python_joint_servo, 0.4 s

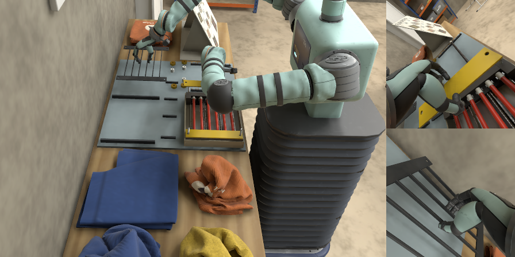R joints 96 59 -122 76 81 -25 66, 634 -326 91, 0 0 -100, 100 -1 0, 25, tips 12 20 104, 20 58 105, 5 58 105. L joints 82 20 -82 97 83 -53 25, 364 -148 101, 0 0 -100, -7 100 0, 22, tips 14 -15 91, 14 -63 92, 5 -37 53. Torso joints 265. Base. Camera 480 1065 927, -4 -75 -66, -100 1 5
right.servo_j([1.678, 1.027, -2.128, 1.332, 1.409, -0.437, 1.156])
right.gripper.move(0.025)
right.move_thumb(0.012, 0.020, 0.104)
right.move_index(0.020, 0.058, 0.105)
right.move_middle(0.005, 0.058, 0.105)
left.servo_j([1.432, 0.356, -1.424, 1.699, 1.452, -0.919, 0.431])
left.gripper.move(0.022)
left.move_thumb(0.014, -0.015, 0.091)
left.move_index(0.014, -0.063, 0.092)
left.move_middle(0.005, -0.037, 0.053)
torso.move(0.265)
base.move(0.000, 0.000, 0.000)

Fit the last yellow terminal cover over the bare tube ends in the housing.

right.servo_j([1.681, 1.029, -2.128, 1.336, 1.408, -0.440, 1.158])
right.gripper.move(0.010)
right.move_thumb(0.015, 0.047, 0.094)
right.move_index(0.018, 0.043, 0.100)
right.move_middle(0.004, 0.046, 0.100)
left.servo_j([1.411, 0.330, -1.440, 1.684, 1.470, -0.904, 0.351])
left.gripper.move(0.007)
left.move_thumb(0.014, -0.022, 0.089)
left.move_index(0.015, -0.056, 0.090)
left.move_middle(0.005, -0.037, 0.054)
